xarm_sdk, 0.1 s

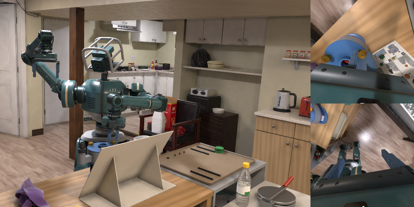R 297 -292 467, 0 0 -100, 0 -100 0, 110. L 521 89 176, 0 -1 -100, 13 99 -1, 24. Base. Camera 2033 154 652, -98 9 -18, 8 100 5
right.set_servo_cartesian([296.6, -292.4, 467.1, -180.0, 0.0, 0.0])
right.set_gripper_position(850)
left.set_servo_cartesian([520.6, 88.8, 176.3, -179.6, 0.2, 172.5])
left.set_gripper_position(184)
base.move(0.0, 0.0, 0.0)

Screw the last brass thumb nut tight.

right.set_servo_cartesian([296.7, -292.0, 467.1, -180.0, 0.0, 0.0])
left.set_servo_cartesian([521.5, 88.9, 175.3, -179.9, 0.6, 146.3])
left.set_gripper_position(108)
